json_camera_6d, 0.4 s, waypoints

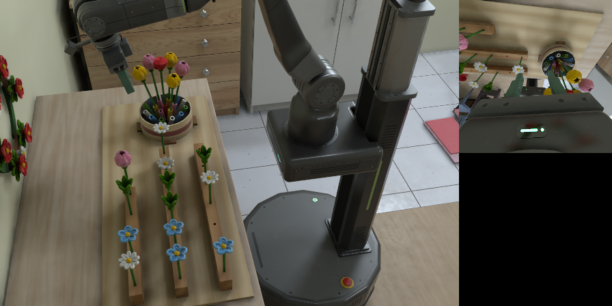R -265 -183 1298, 23 67 71, -34 -63 70, 51. Base. Camera 1030, 0 -72 -69
{"arm": {"position": [-0.265, -0.183, 1.298], "rotation": [-0.912, 0.402, -0.082, -0.340, -0.628, 0.701], "gripper": 0.051}, "base": [0.000, 0.000, 0.000]}

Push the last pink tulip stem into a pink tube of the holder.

{"arm": {"position": [-0.258, -0.051, 1.197], "rotation": [-0.973, 0.217, -0.072, -0.203, -0.672, 0.712], "gripper": 0.051}, "base": [0.000, 0.000, 0.000]}
